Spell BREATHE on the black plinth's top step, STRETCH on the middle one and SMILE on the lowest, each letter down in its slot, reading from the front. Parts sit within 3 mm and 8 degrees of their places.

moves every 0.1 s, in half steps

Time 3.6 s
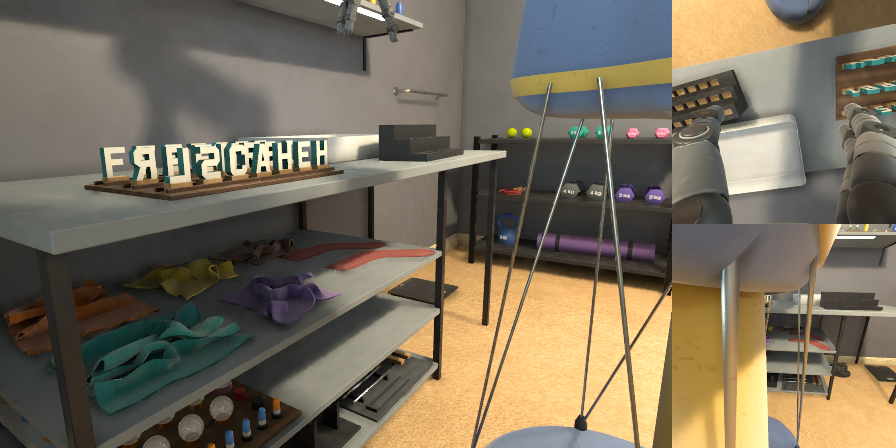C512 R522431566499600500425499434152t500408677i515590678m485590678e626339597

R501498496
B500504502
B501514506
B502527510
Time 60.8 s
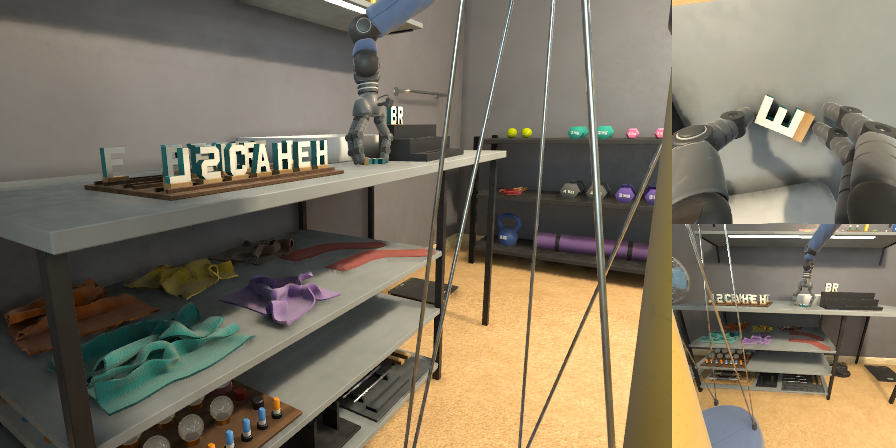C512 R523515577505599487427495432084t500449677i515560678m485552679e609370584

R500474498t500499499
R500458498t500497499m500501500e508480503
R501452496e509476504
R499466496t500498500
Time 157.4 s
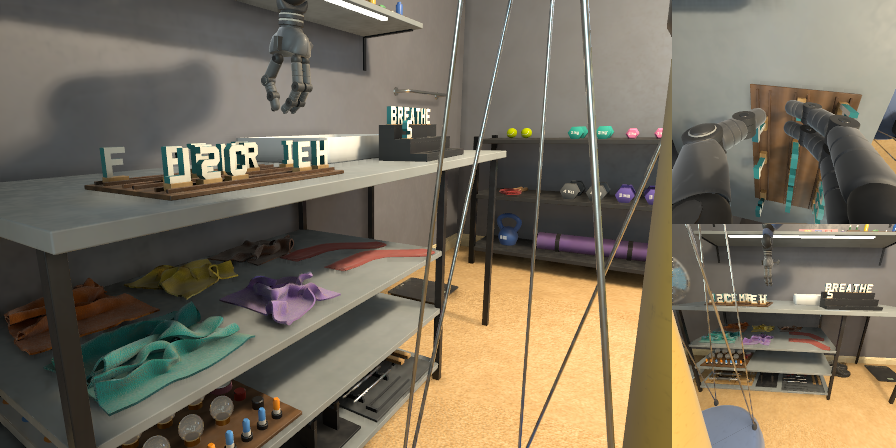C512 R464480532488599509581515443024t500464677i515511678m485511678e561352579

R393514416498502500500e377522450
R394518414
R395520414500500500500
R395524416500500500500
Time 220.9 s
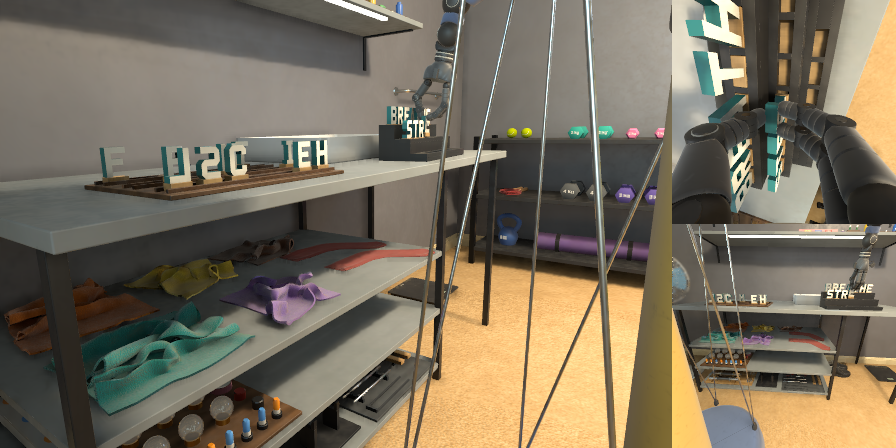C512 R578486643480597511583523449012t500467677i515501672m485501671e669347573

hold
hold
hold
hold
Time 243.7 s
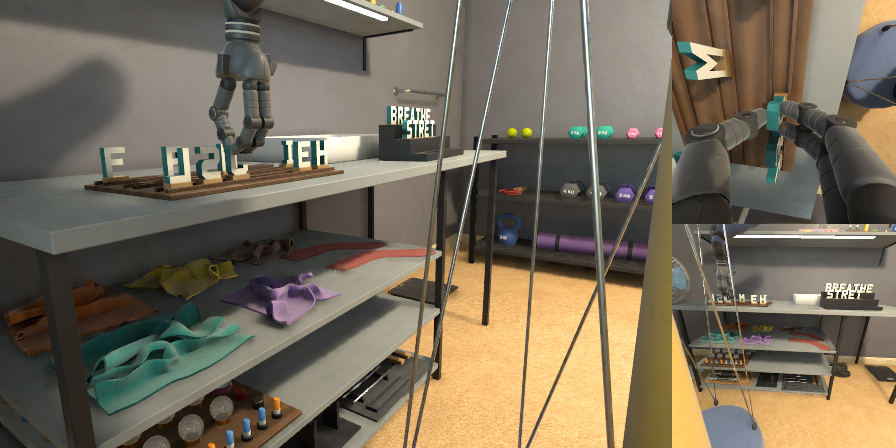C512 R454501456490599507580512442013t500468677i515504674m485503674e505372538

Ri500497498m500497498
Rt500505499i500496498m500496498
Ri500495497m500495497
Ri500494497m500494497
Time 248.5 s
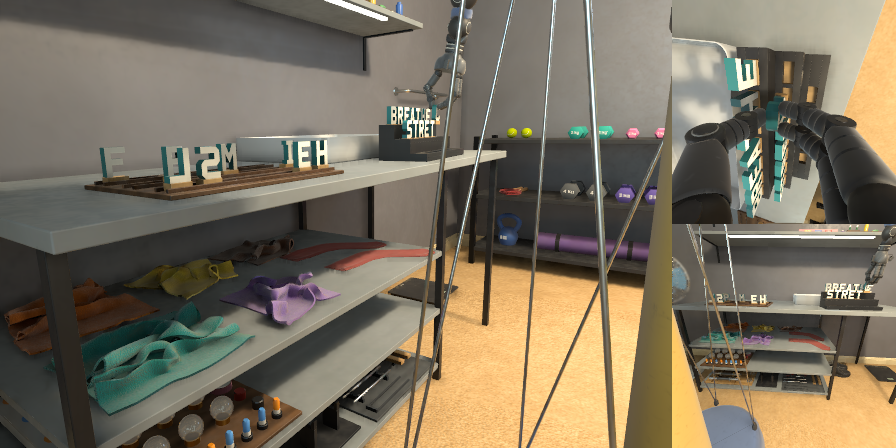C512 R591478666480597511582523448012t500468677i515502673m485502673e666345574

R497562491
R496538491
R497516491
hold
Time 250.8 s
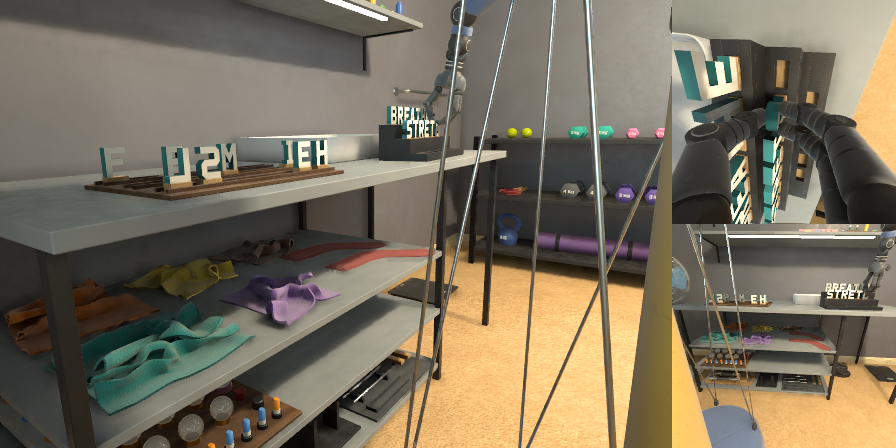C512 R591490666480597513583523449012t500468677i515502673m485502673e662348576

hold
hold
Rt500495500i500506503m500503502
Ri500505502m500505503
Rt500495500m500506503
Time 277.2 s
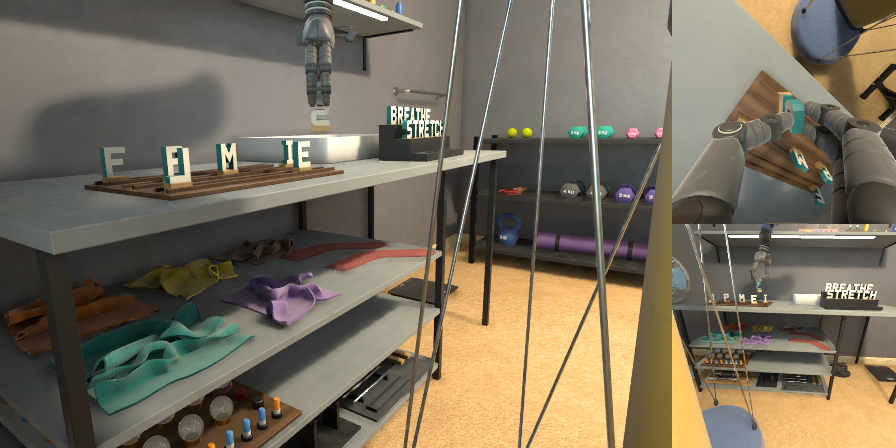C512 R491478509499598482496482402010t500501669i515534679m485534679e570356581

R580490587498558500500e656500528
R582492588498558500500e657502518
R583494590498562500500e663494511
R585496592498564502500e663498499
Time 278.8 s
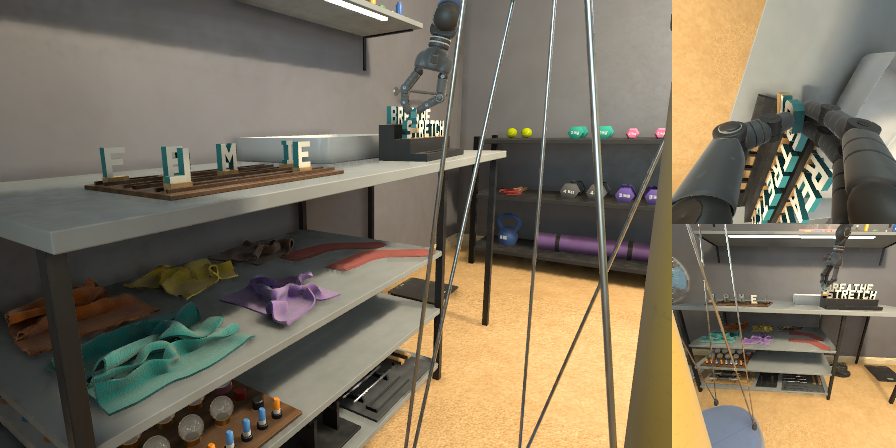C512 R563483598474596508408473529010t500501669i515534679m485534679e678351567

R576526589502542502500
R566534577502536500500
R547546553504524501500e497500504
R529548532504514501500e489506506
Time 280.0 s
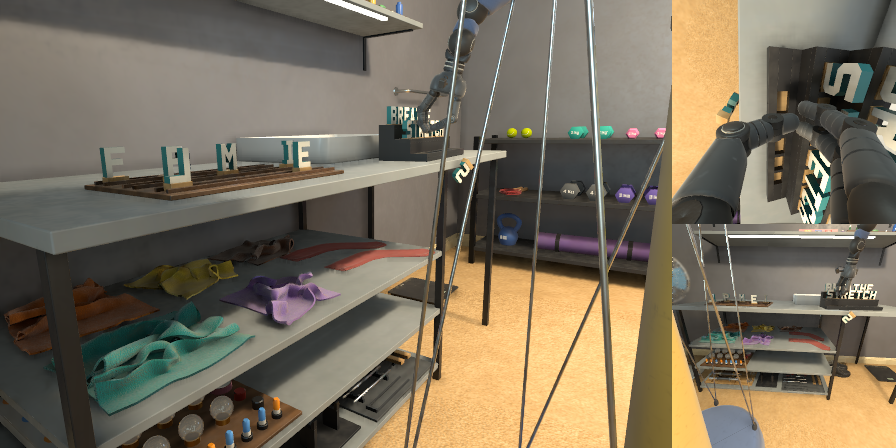C512 R576497614475596515418471550000t500507666i515527678m485528678e680352566

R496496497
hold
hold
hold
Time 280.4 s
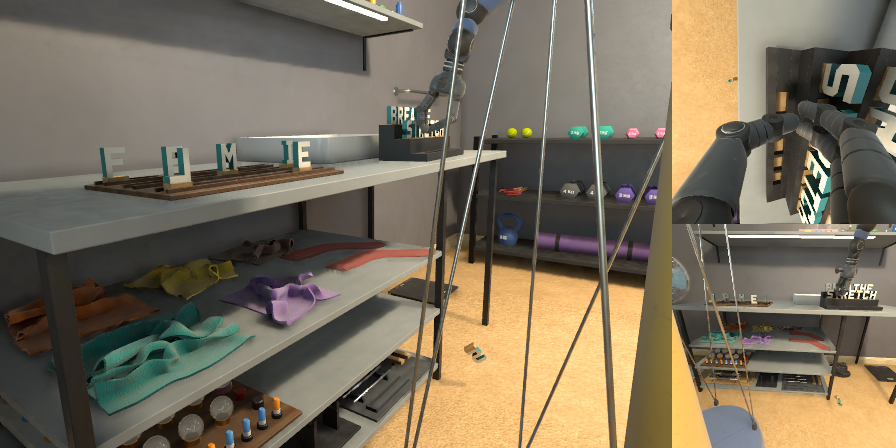C512 R575497614475596515418471550000t500507666i515527678m485528678e680352566

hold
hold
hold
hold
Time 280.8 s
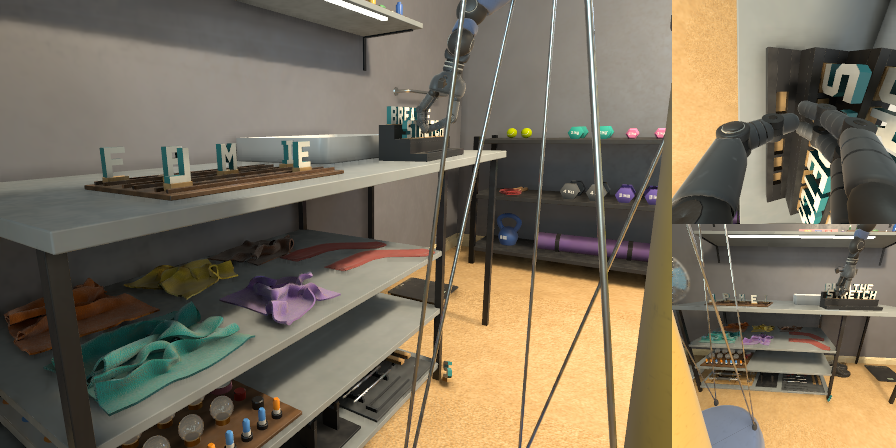C512 R575497614475596515418471550000t500507666i515527678m485528678e680352566

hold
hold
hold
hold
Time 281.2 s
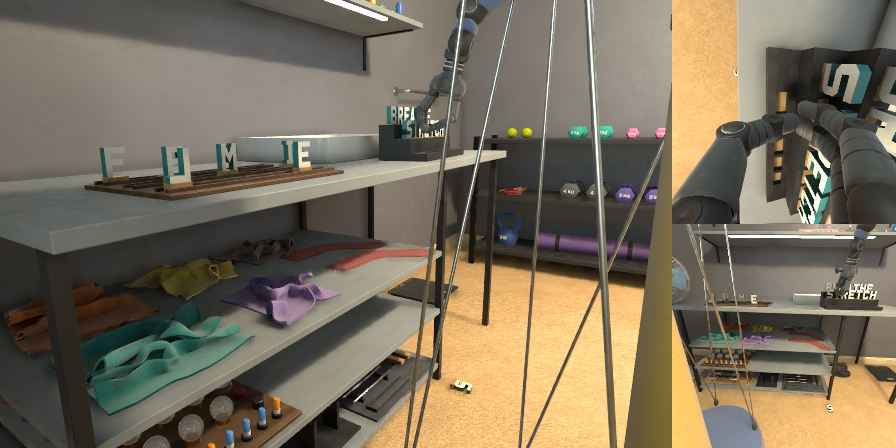C512 R575497614475596515418471550000t500507666i515527678m485528678e680352566

hold
hold
hold
R503496496t500496502i500496500m500496500
R514494488t500467511i500499501m500499500
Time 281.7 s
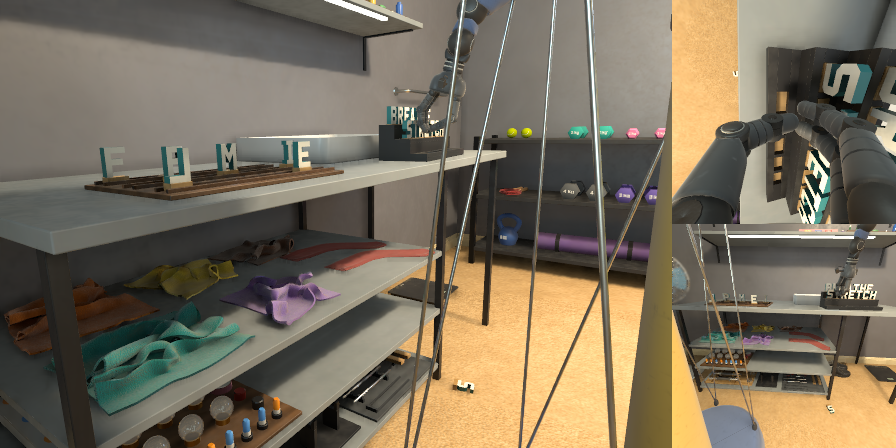C512 R576497614475596515418471550000t500504667i515526678m485526678e680352566

R529490475t500464510i500508500m500508500
R552488459t500468506
R570488448500502502500t500482502
R584496440495510503500
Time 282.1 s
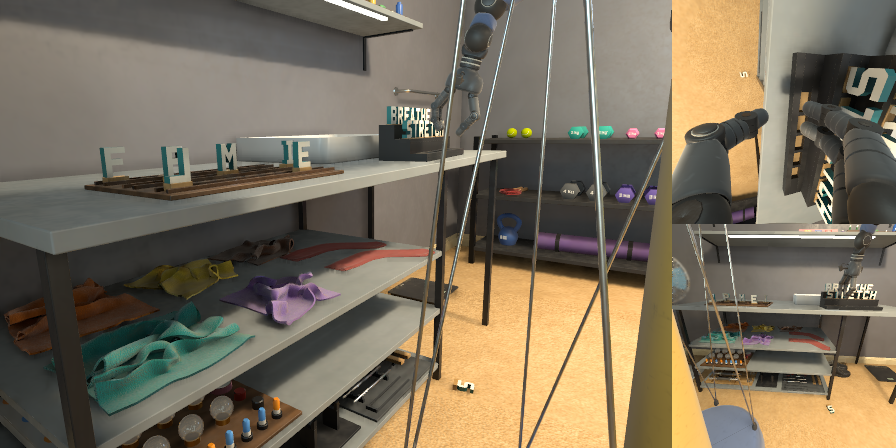C512 R588495605475596515419471551046t500466677i515534678m485534678e690349559

R588506439489516504500t500496500
R587524443487520506500i500501500
R584540448486524508500e539488464
R577560457486526510500e520498477
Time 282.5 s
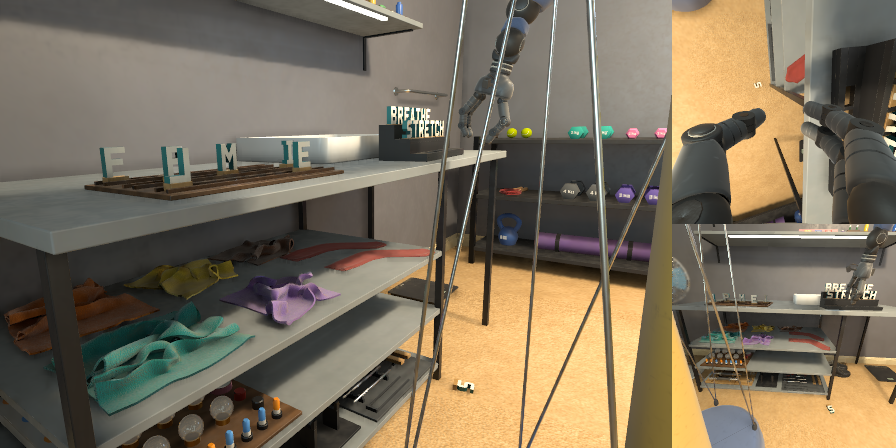C512 R607502594473596510430473566049t500464677i515535678m485535678e702345550

R567576465486528512500e501508496
R553590475486530512500e481516517
R542596483486530512500
R530600489487530514500
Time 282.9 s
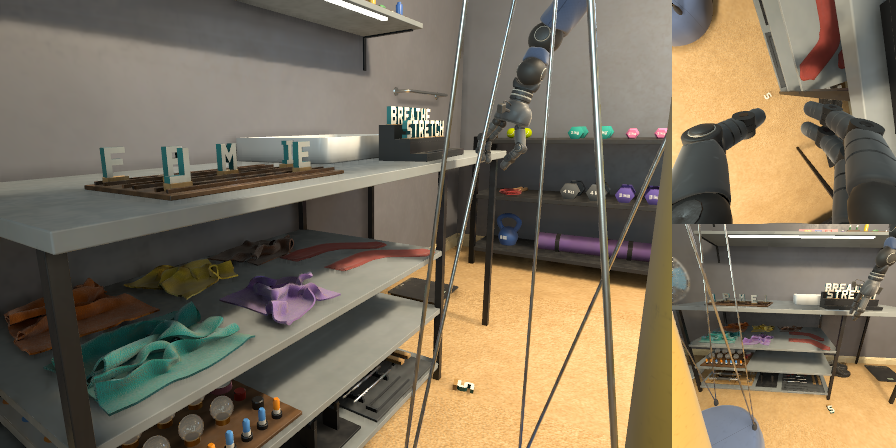C512 R618523590467594506449477583049t500464677i515535678m485535678e699348552

R521600494489532514500
R517604497489532516500
R513602498491530517500
R508602501493530515500e417586544
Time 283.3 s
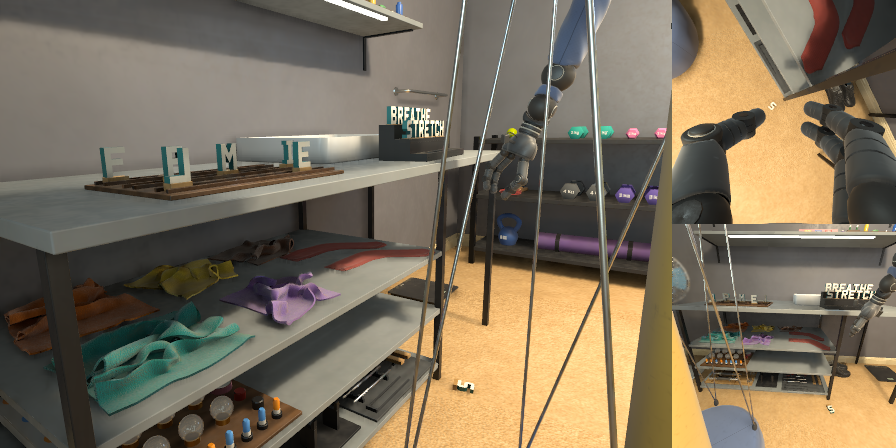C512 R621546590458590506472480594049t500464677i515535678m485535678e686360562

R502598502495530515500e419596534
R497598504497528516500e423608521
R499598504498526514500
R495600503498524514500
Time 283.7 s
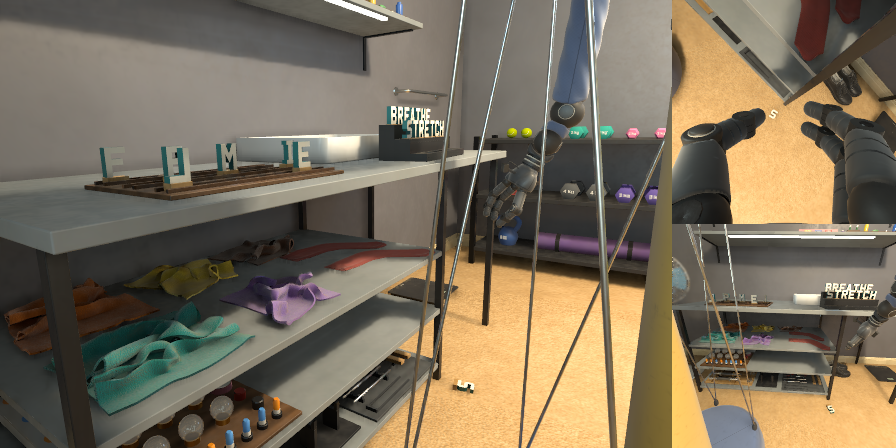C512 R620567592450586511493483598049t500464677i515535678m485535678e670380566

R491602504500522514500
R489602504500520512500e445638466
R489598504501514508500e444632460
R487588504501508504500e458618452
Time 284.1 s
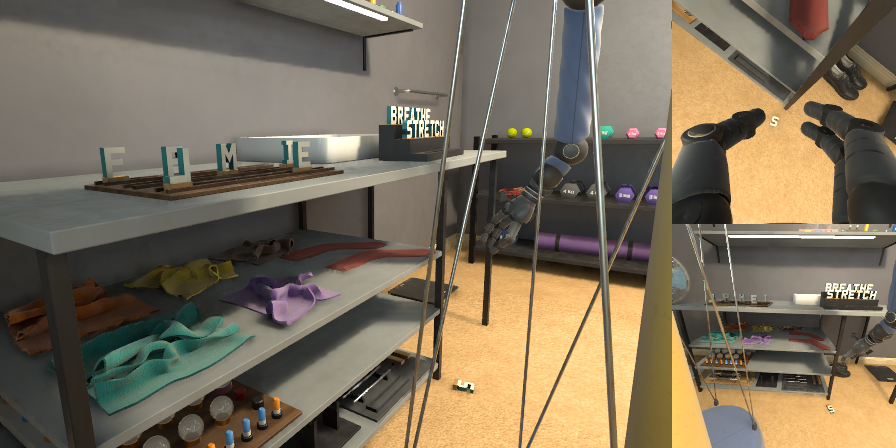C512 R619589593445582514505486599049t500464677i515535678m485535678e660407560

R489572504e481596446
R493552503e494572452
R496530499e496548467
R498514500e496530479
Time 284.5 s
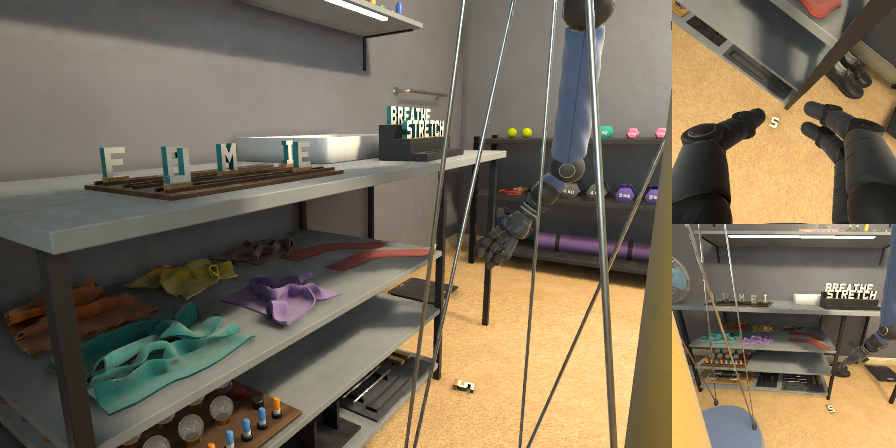C512 R617600594444582515506485599049t500464677i515535678m485535678e658421551

R500504500502502498500
hold
hold
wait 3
R500494500
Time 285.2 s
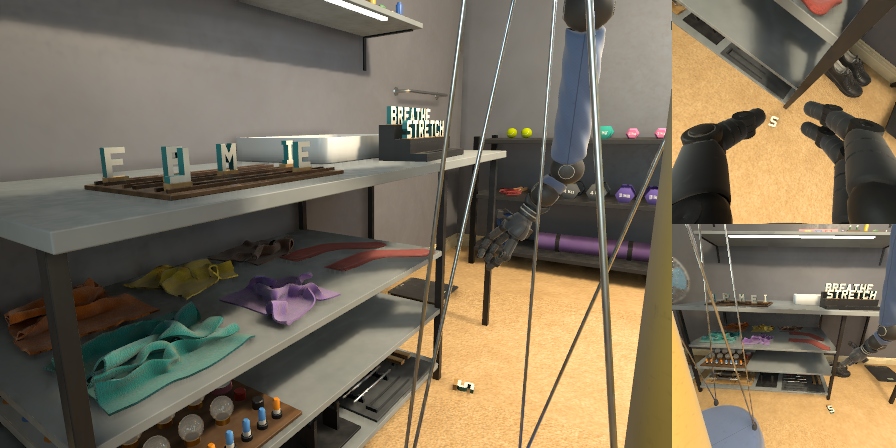C512 R617600594445582517507485599049t500464677i515535678m485535678e658422551

hold
hold
hold
R500498498
R500502498e497518493
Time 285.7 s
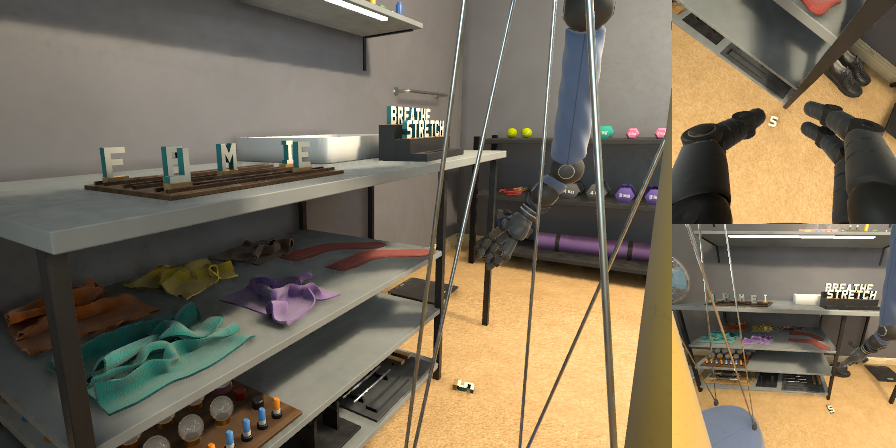C512 R617600594445582517507485599049t500464677i515535678m485535678e658422551

R500508498e497524495
R500514498e497530495
R500520498e497536493
R498528498e497544493
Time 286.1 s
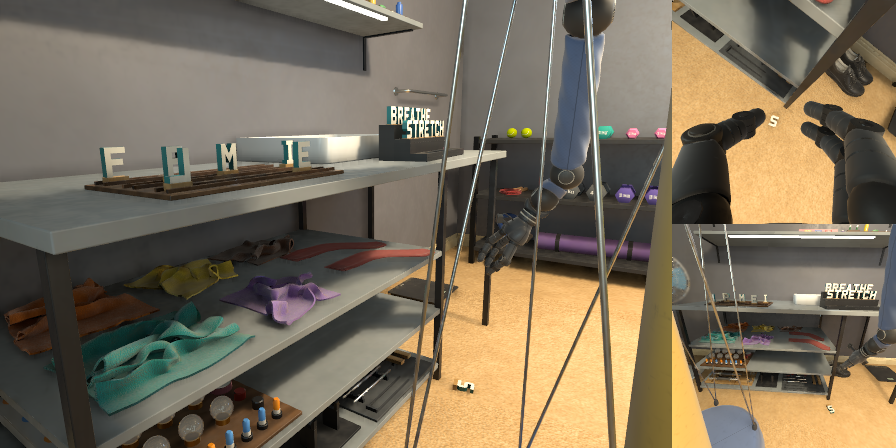C512 R618605594445582517507485599049t500464677i515535678m485535678e658426551

R498534498e495550493
R500540498e494556491
R500544500e492562486
R498544498e494560489
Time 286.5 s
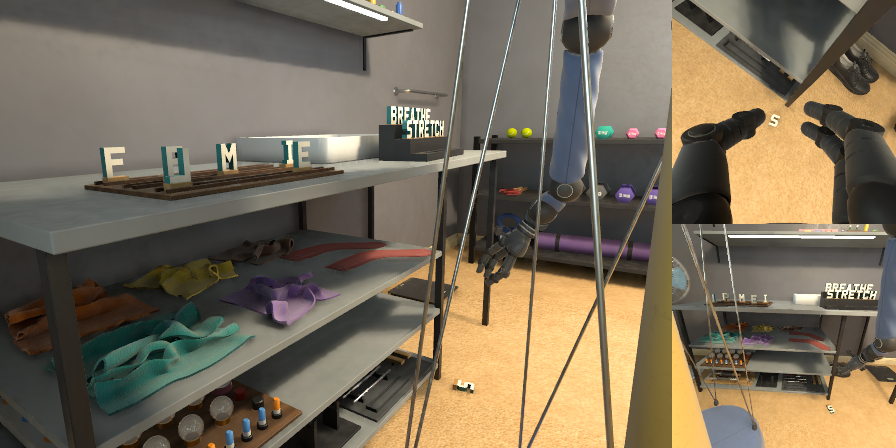C512 R617615594445582516507485599049t500464677i515535678m485535678e657436550

R500542498e496558491
R500542498e495556493
R498538498e497552495
R498540498e495554493
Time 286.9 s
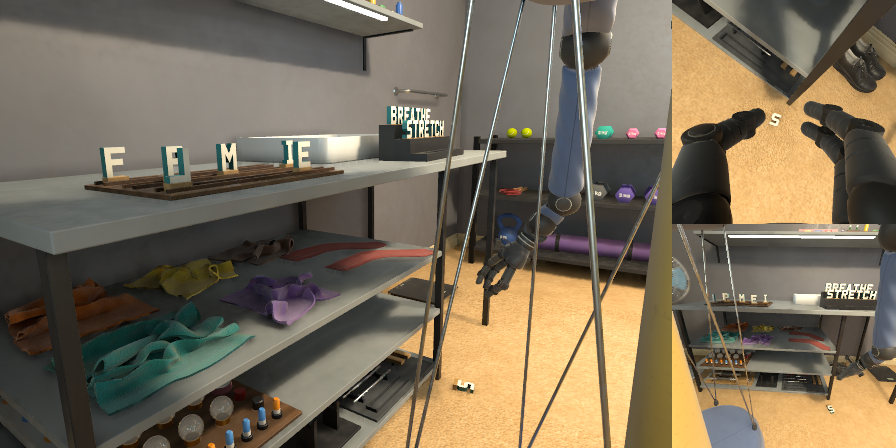C512 R617623594445582516507485599049t500464677i515535678m485535678e657446550

R500540498e496556491
R500536498e497552493
R500536498e497550493
R500536498e497550493
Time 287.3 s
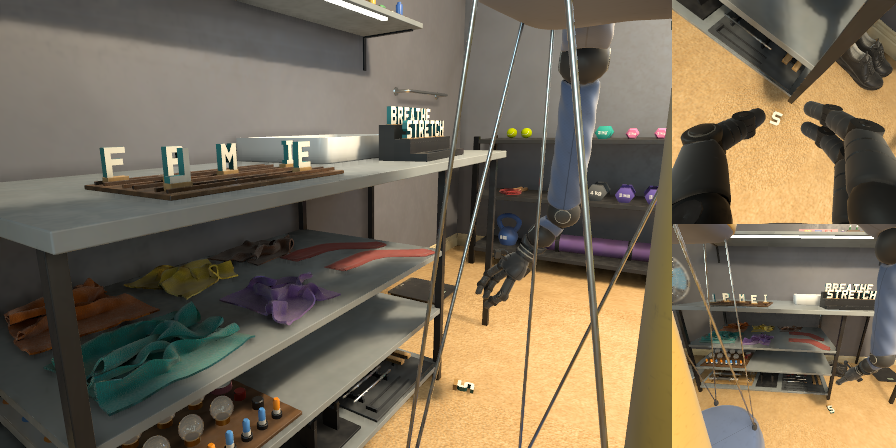C512 R618634594445582516507485599049t500464677i515535678m485535678e657455549

R498536498e497550495
R500536500e495552495
R498538498e495554493
R500536498e497552493
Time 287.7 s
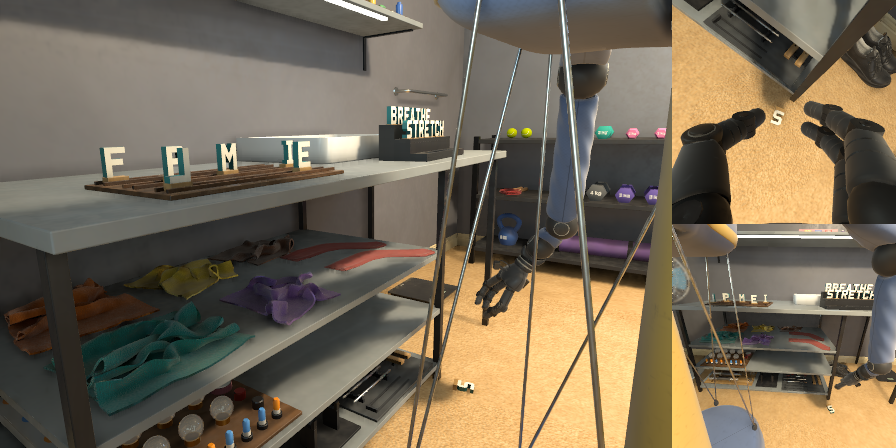C512 R617643594445582517507485599049t500464677i515535678m485535678e657464550

R500534500e497550493
R500536500e495550493
R500536498e495552493
R500536498e495550493
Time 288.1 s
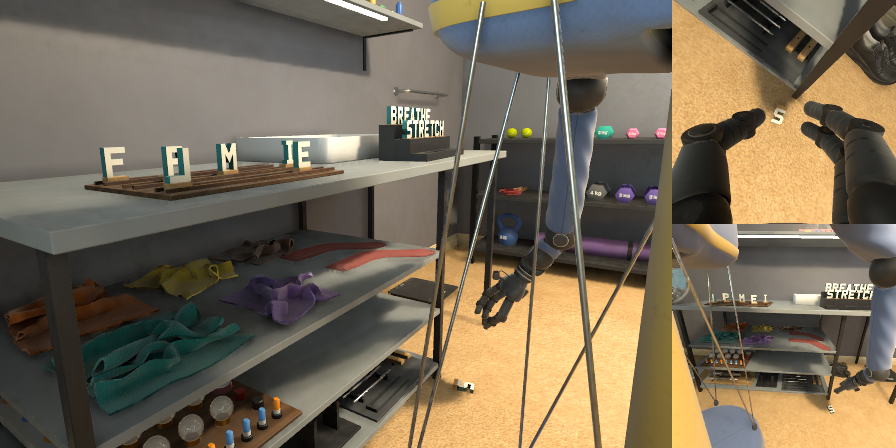C512 R618651594445582517507485599049t500464677i515535678m485535678e657472549

R500536498e497550493
R498536498e497550495
R500538500e495554493
R500538500e495552493
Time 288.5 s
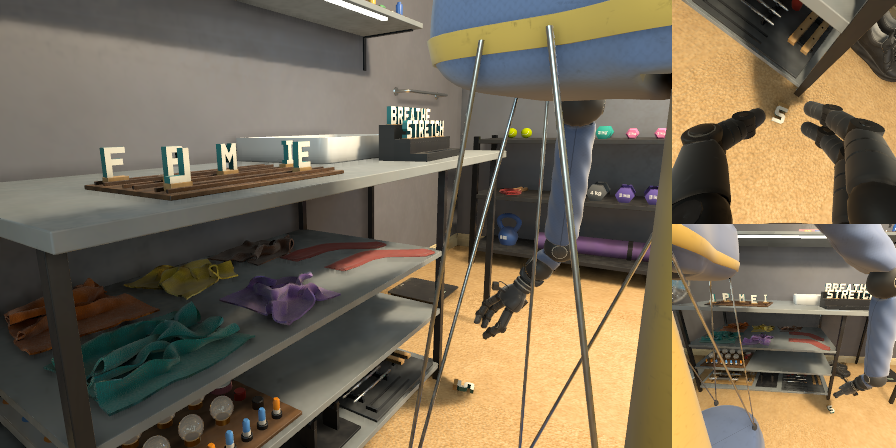C512 R618660594445582517507485599049t500464677i515535678m485535678e657481550

R500536498e497550495
R500538498e497552493
R498536500e497552493
R498538500e495552493
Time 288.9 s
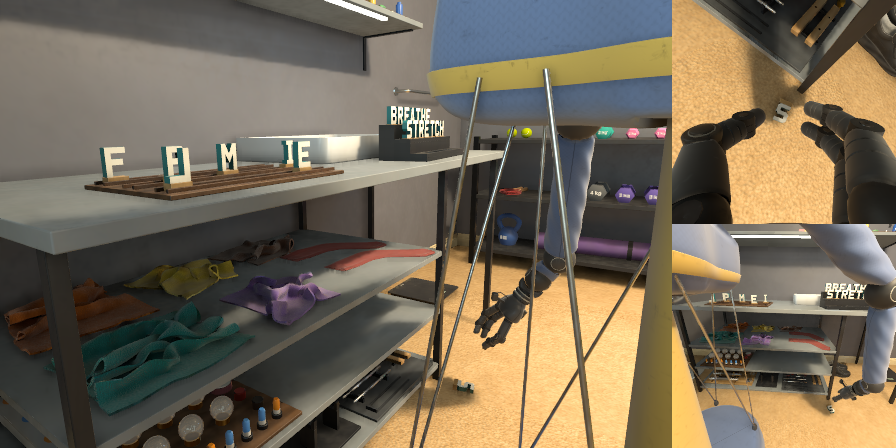C512 R617669594445582517507485599049t500464677i515535678m485535678e657490550

R500538500e495552493
R500540498e495554493
R500536500e497550493
R500536500e497550493
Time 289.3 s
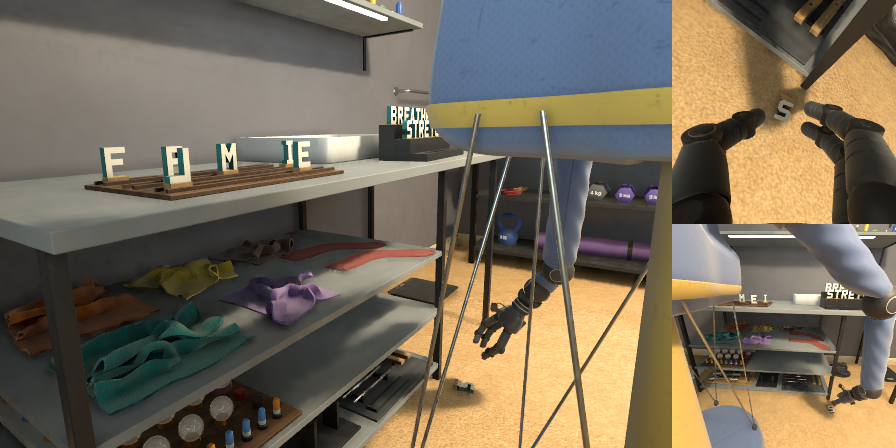C512 R617678594445582517507485599049t500464677i515535678m485535678e657499549

R500534498e497548495
R500536498e497550495
R500538500e495554493
R498538500e495552493
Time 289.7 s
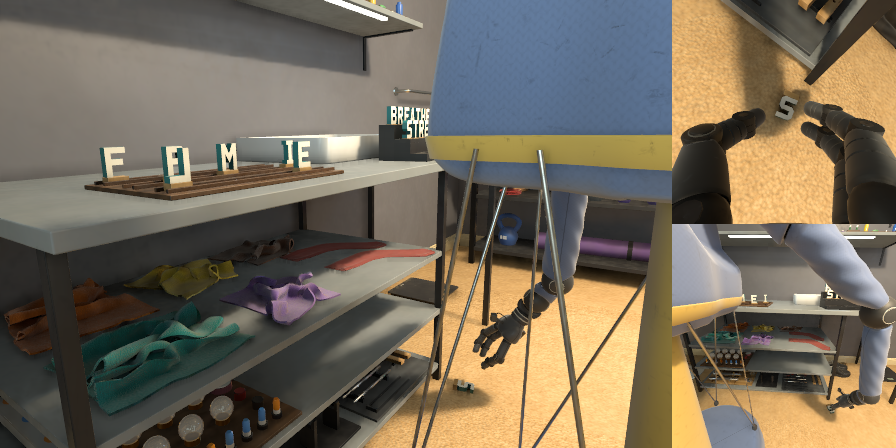C512 R618687594445582516507485599049t500464677i515535678m485535678e657508550

R498536500e497550495
R500536498e497550495
R500536498e497550495
R500532500e498546498
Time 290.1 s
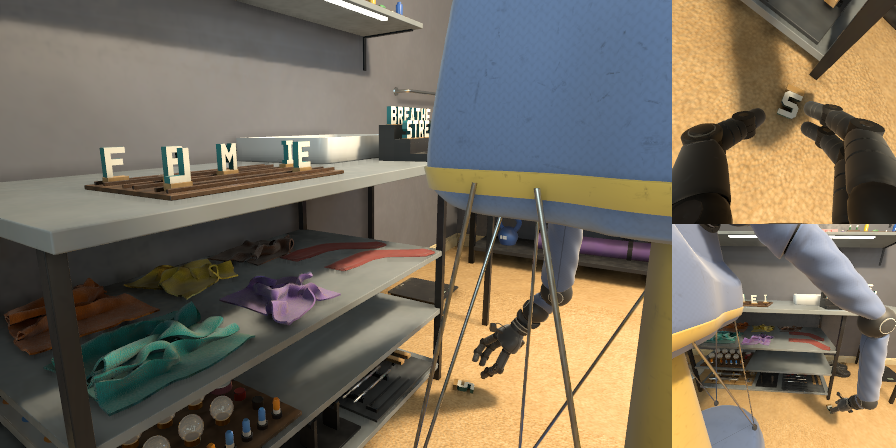C512 R617695594445582517507485599049t500464677i515535678m485535678e657517550

R500526500e502538502
R500518500e500530500
R500512500e497526495
R500504500e495520493
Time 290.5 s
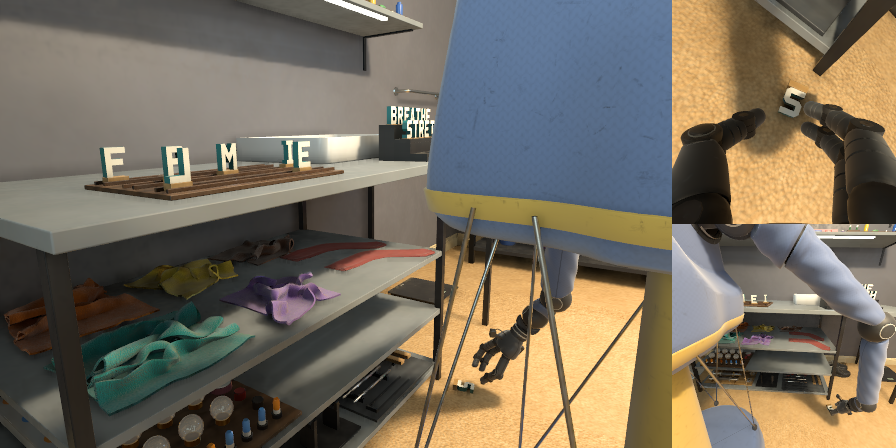C512 R618700594445582517507485599049t500464677i515535678m485535678e658521551

hold
hold
R493510507502500502500
R485524514501498504500e489554461
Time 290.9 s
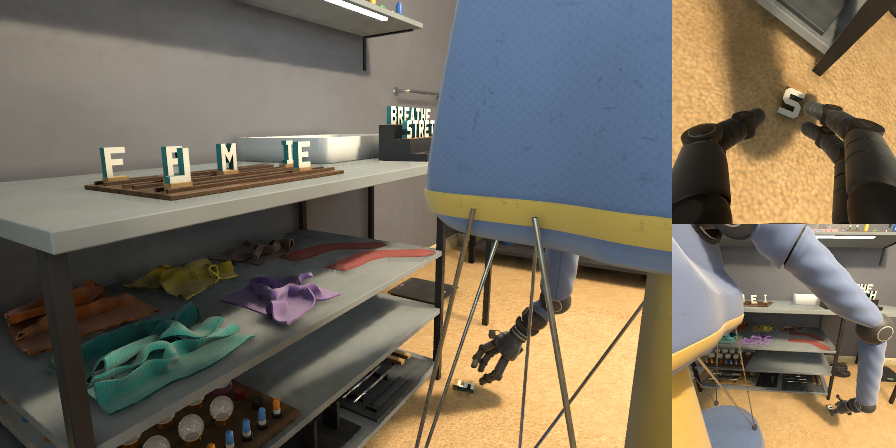C512 R616702595444581517507484599049t500464677i515535678m485535678e657523550

R483530515501498504500e488562453
R487528516e486564453
R485528516504500503500e477566449
R485526516503500505500e469570446
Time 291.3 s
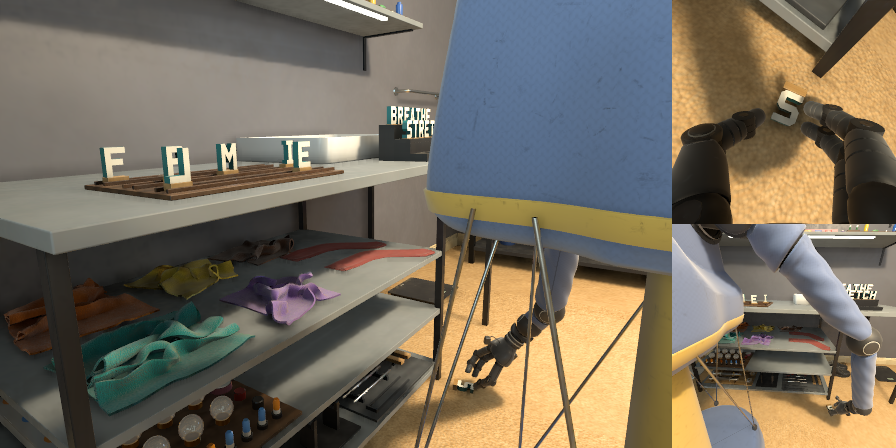C512 R613708599441579516506484599049t500464677i515535678m485535678e655535541

R486526510e466564449
R489522504e469554456
R492518501e472544463
R494514501e475536467
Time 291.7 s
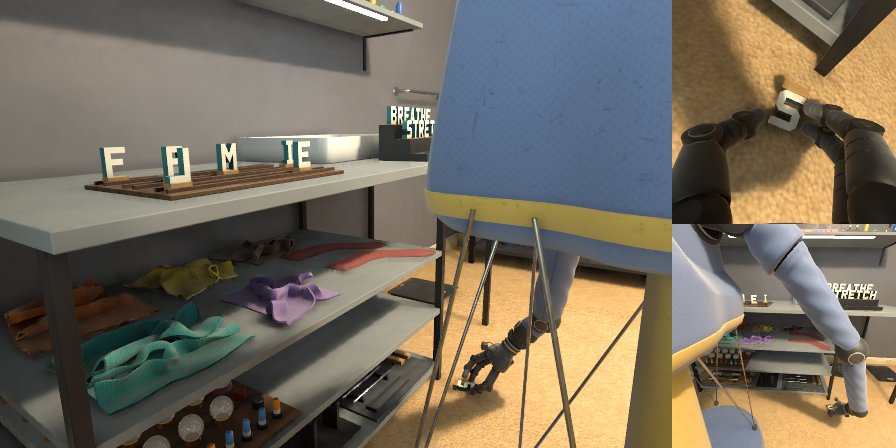C512 R611714600441579517506484598049t500464677i515535678m485535678e650545533

R494508501e480528474
R496502499
hold
hold
R498500500t500497500m500494500
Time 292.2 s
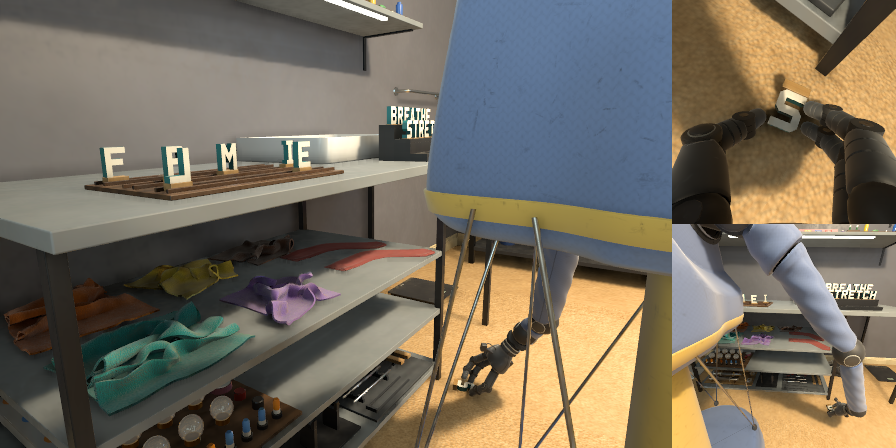C512 R611715600441579516506484599048t500465676i515535678m485535678e648547531

Rt500506501m500496501
Rt500504502m500496501
Rt500503502m500496501
Rm500495500
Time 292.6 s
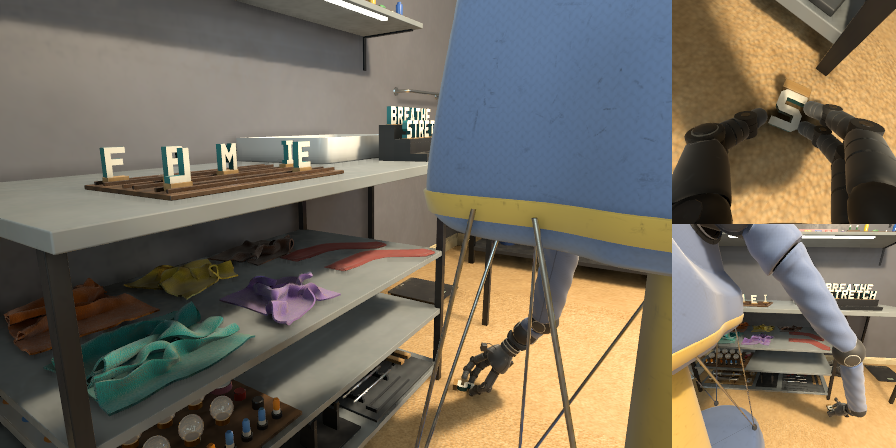C512 R611714600441579516506485599044t500466677i515535678m485530679e649547531

Rm500494500
Rm500494499
Rm500494499
Rm500494499
hold
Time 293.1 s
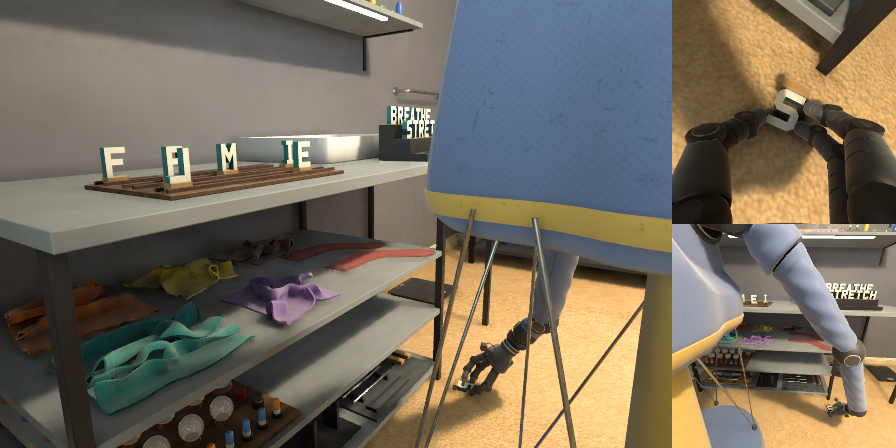C512 R611714600441579516506485599042t500465678i515535678m485524680e648547531

Rm500496500
Rt500502500
hold
R496500499
R496496499
R496490499t500502500
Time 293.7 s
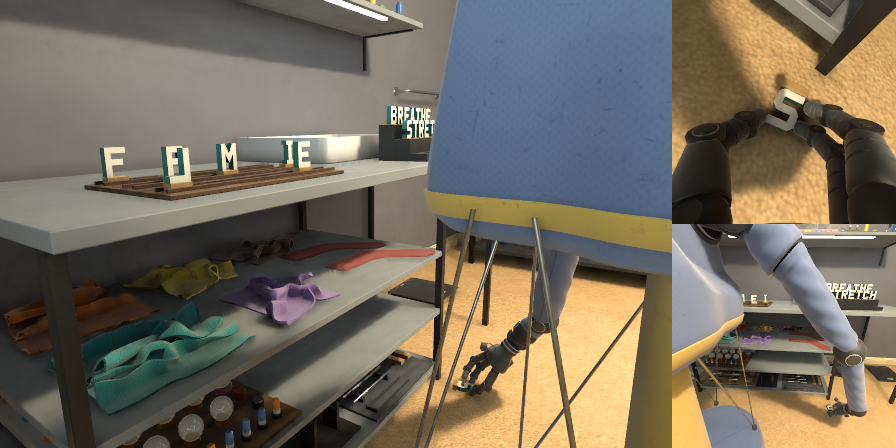C512 R611714600441579516506484599042t500465678i515535678m485524680e649546532

R496484499e517486507
R498476500e524478512
R502472500m501496499e520476514
Rm501496499e506490503
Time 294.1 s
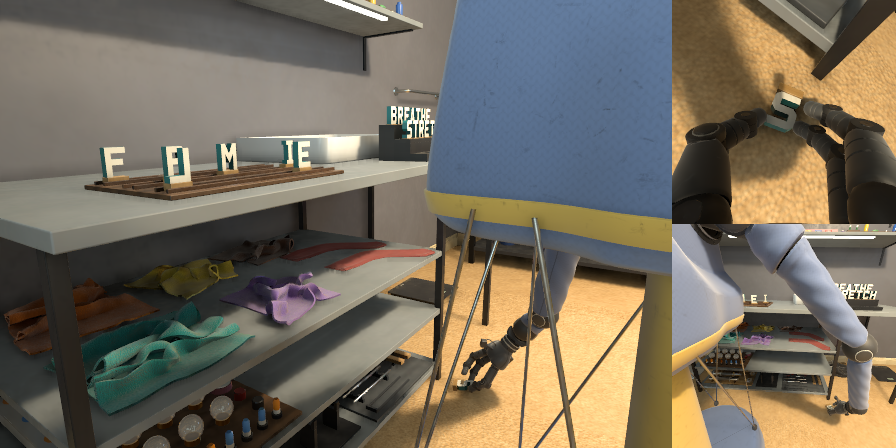C512 R611710600441579517506483598042t500465678i515535678m485523680e655540536

R500492498m501496499
Rm501497499
Rm501497499
Rt500508499m500492498
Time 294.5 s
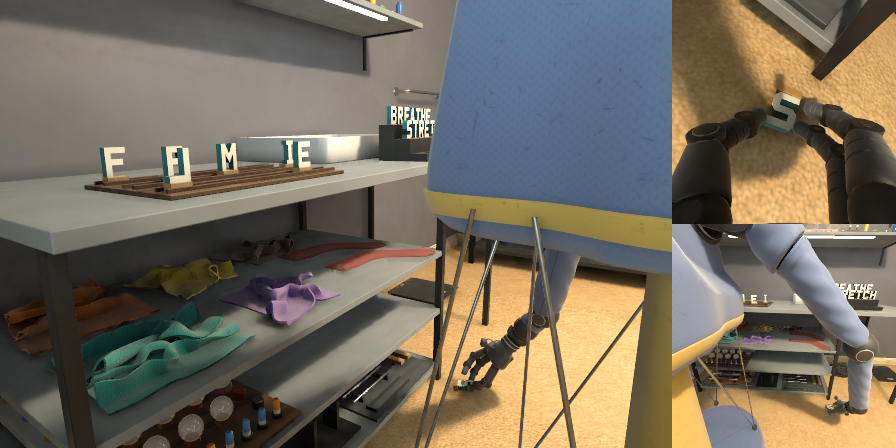C512 R611710600441579517506483598041t500465678i515535678m485523680e655540536

Rt500511498m500491497
Rt500513497
Rt500513496
Rt500513496m500491497
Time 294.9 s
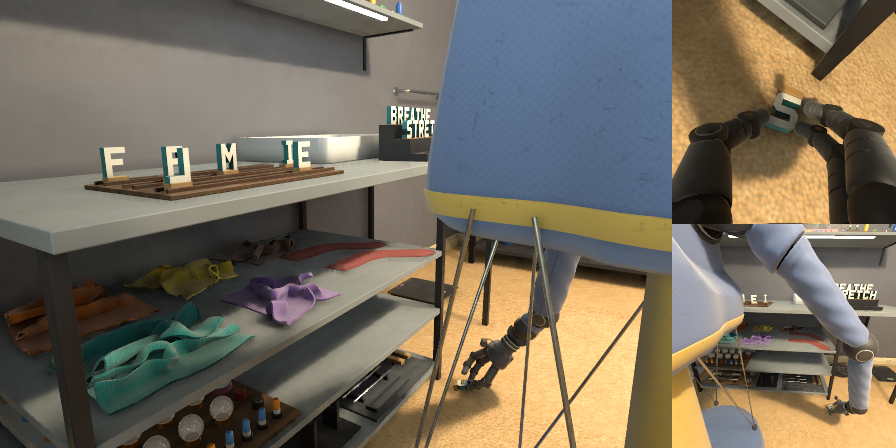C512 R611710600441579517506483598038t500470677i515535678m485526680e655540536

Rt500513496
hold
hold
hold
hold
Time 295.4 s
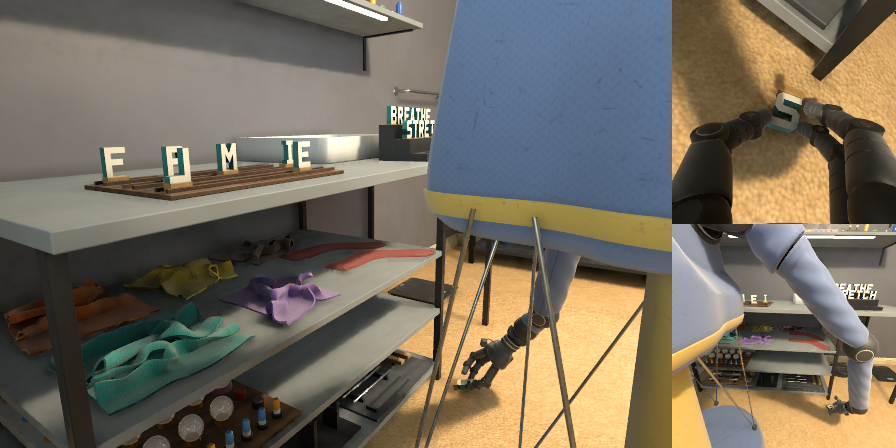C512 R611710600441579517506483598036t500473676i515535678m485528680e655540536

R500492500
R502486498
R507478495
R512470490
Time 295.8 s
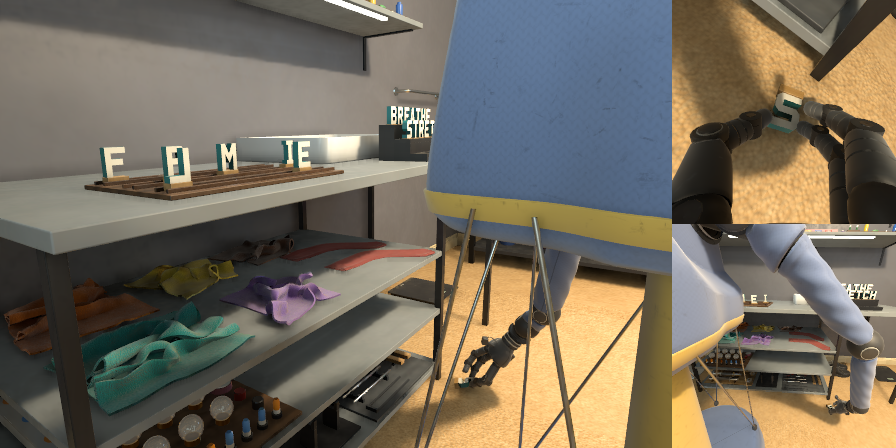C512 R612707599441579517506483598036t500473676i515535678m485528680e658537538

R522462482
R529458477
R531462477
R526470480
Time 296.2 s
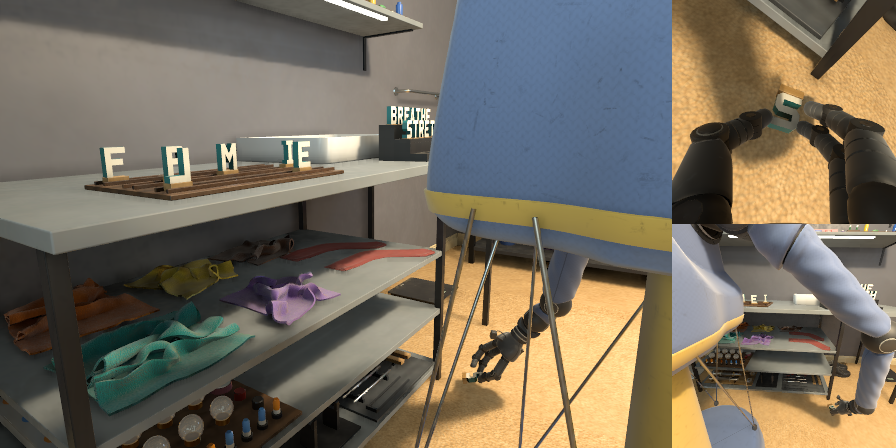C512 R617700595441579518506483598036t500473676i515535678m485528680e667527542

R514482488
R503490496
hold
R500496500
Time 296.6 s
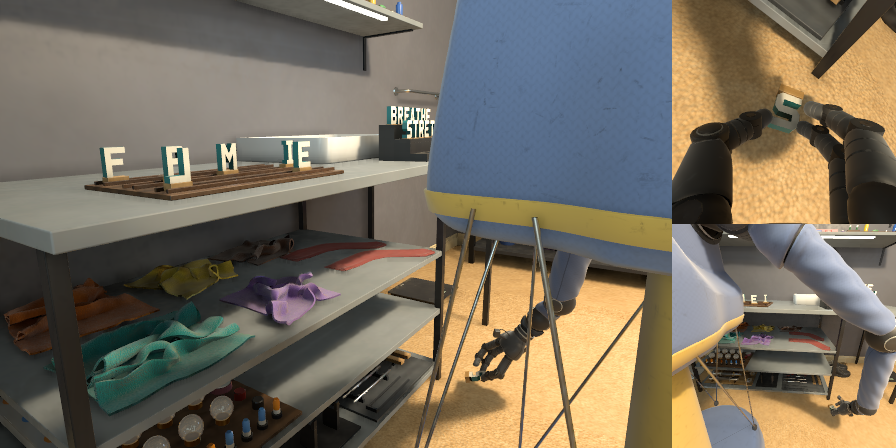C512 R619699594441579517506483598036t500473676i515535678m485528680e670524542

hold
R500492500
R500486500e490498500
R500480500e488492500
R500474500e491488496
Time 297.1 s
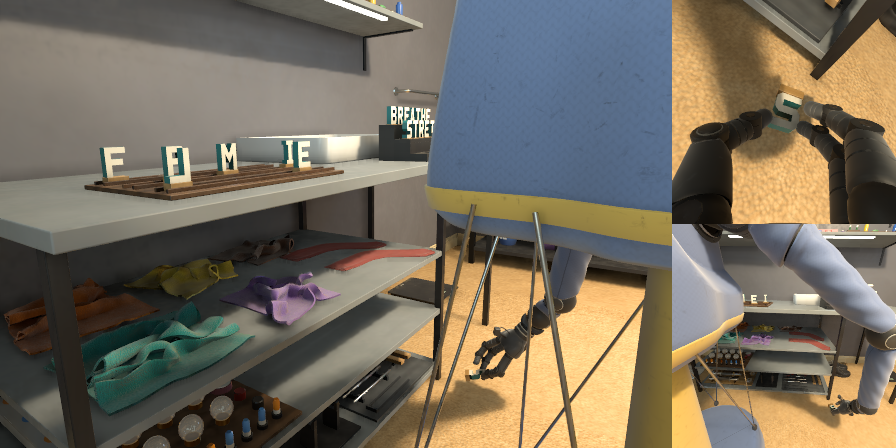C512 R619697594441579517506483598036t500473676i515535678m485528680e669522543

R500470498e493482493
R500462498e493474493
R500456498e495468495
R500450500e498462498
